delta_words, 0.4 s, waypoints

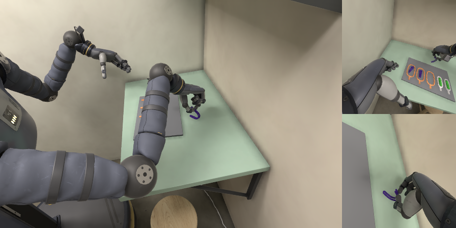R 56 453 541, 26 93 -26, 70 0 71, 0, tips 18 36 107, 19 54 109, 6 44 65, -10 42 58, -22 41 52. L -277 349 725, 38 72 -58, -77 -9 -63, 96, tips 15 12 123, 21 -106 124, 4 -106 125, -13 -107 122, -28 -104 102. Base. Camera 491, -6 65 76, 100 10 0

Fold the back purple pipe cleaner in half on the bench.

R down 14 tipnear 11 tipright 12 open 1t500505497i501495497m500500500r500500500l500500500 L right 0 B500500500
